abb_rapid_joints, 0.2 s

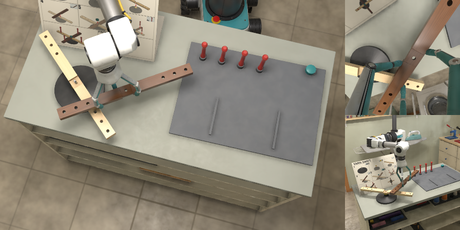R joints 117 54 -109 76 102 -91 2, 657 -475 128, 0 0 -100, 95 31 0, 85, tips 0 -6 200, 59 36 200, -60 37 199. Torso joints 280. Base. Camera 1150 -298 1422, -29 0 -96, 4 100 -1
MoveAbsJ [116.8,54.1,-109.3,75.7,101.9,-91.3,1.8], vmax, fine, tool0;
g_MoveTo 85.0;
Set_thumb [0.0,-6.3,199.6];
Set_index [59.3,36.1,200.4];
Set_middle [-60.4,37.3,199.1];
Set_torso [279.7];
Set_base [0.0,0.0,0.0];

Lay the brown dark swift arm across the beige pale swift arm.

MoveAbsJ [117.5,57.4,-109.5,71.6,100.9,-93.0,-10.2], vmax, fine, tool0;
g_MoveTo 70.2;
Set_thumb [0.0,15.3,190.7];
Set_index [57.8,19.9,200.8];
Set_middle [-54.4,18.9,199.8];
Set_base [-0.1,0.2,0.0];
